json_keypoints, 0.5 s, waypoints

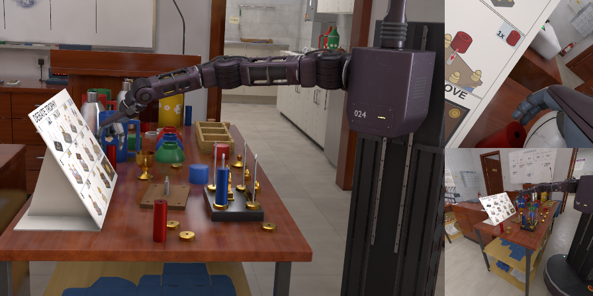R 462 -675 846, 0 0 -100, 53 -85 0, 44, tips 12 11 105, 20 67 106, 5 68 106, -9 34 56, -18 33 50. Base. Camera 1400 667 1245, -71 -66 -23, -69 72 5
{"arm": {"points": [462.3, -675.0, 965.6, 444.9, -647.8, 845.7, 478.9, -701.8, 845.5], "thumb": [12.2, 11.0, 104.7], "index": [20.1, 67.1, 105.5], "middle": [5.5, 67.8, 105.5], "ring": [-8.7, 33.6, 55.6], "little": [-18.2, 32.6, 50.2]}, "base": [0.0, 0.0, 0.000]}

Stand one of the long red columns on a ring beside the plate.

{"arm": {"points": [462.0, -674.1, 958.3, 447.2, -651.5, 838.3, 476.1, -697.2, 838.3], "thumb": [12.2, 16.0, 104.7], "index": [20.1, 62.1, 105.5], "middle": [5.5, 61.8, 105.5], "ring": [-8.8, 33.6, 55.5], "little": [-18.0, 32.6, 50.3]}, "base": [-0.1, -0.6, 0.001]}
